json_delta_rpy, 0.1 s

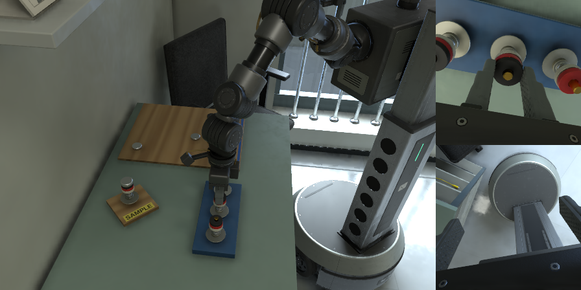R 312 55 1075, 0 0 -100, 0 -100 0, 110. L -71 764 877, 0 0 -100, 78 -63 0, 30. Base. Camera -642 1152 1616, 64 -42 -64, -53 -85 2

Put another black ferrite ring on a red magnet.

{"left": {"grip": 0.23}}
